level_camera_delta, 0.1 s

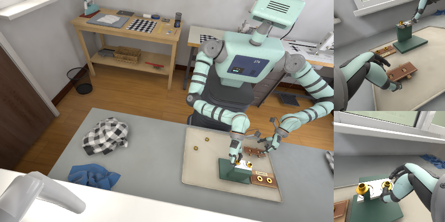R 397 680 274, 35 80 -48, -76 -5 -65, 17, tips 15 19 90, 15 59 92, 5 37 57. L 607 743 400, -50 86 8, 16 0 99, 37, tips 12 -5 105, 13 -73 106, 5 -37 63. Base. Camera 1558, 7 76 65, 100 -9 0

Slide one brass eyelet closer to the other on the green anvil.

R500503500500500500502t496498501i500501500m500500500 L500500500500500500499t500500500i500500500m500500500 B500500500
